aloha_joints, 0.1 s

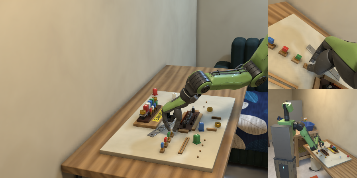R joints 0 30 102 -78 56, 461 -392 873, 0 1 -100, 65 -76 0, 0, tips 15 37 124, 16 56 126, 6 44 72, -10 40 64. Torso joints 793. Base. Camera 1135 640 1491, -42 -84 -34, -89 46 -5
[-0.008, 0.517, 1.773, -1.362, 0.978, 0.00, 0.015, 0.037, 0.124, 0.016, 0.056, 0.126, 0.006, 0.044, 0.072, -0.010, 0.040, 0.064, 0.793, 0.000, 0.000, 0.000]

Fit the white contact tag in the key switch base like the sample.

[-0.003, 0.525, 1.804, -1.400, 0.973, 0.00, 0.016, 0.043, 0.123, 0.017, 0.050, 0.124, 0.006, 0.044, 0.070, -0.010, 0.040, 0.062, 0.793, 0.000, 0.000, 0.000]
